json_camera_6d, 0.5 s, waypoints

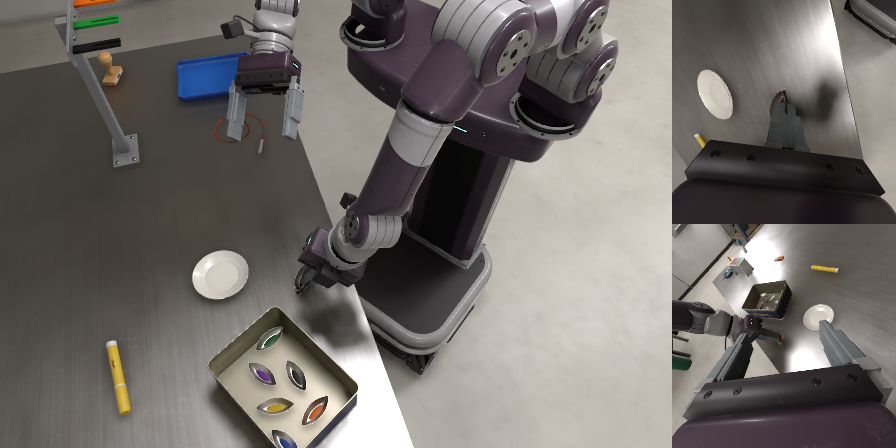R -120 -148 794, -11 99 -10, -91 -6 41, 94. L -45 92 861, -43 41 80, 85 48 21, 2. Camera 782, -1 -58 -81
{"right": {"position": [-0.120, -0.148, 0.794], "rotation": [-0.399, -0.130, -0.908, -0.911, -0.059, 0.409], "gripper": 0.094}, "left": {"position": [-0.045, 0.092, 0.861], "rotation": [0.297, -0.777, 0.555, 0.852, 0.478, 0.213], "gripper": 0.002}}

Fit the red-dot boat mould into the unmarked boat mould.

{"right": {"position": [-0.120, -0.149, 0.794], "rotation": [-0.398, -0.131, -0.908, -0.911, -0.059, 0.408], "gripper": 0.094}, "left": {"position": [-0.045, 0.097, 0.868], "rotation": [0.297, -0.776, 0.557, 0.852, 0.479, 0.213], "gripper": 0.000}}
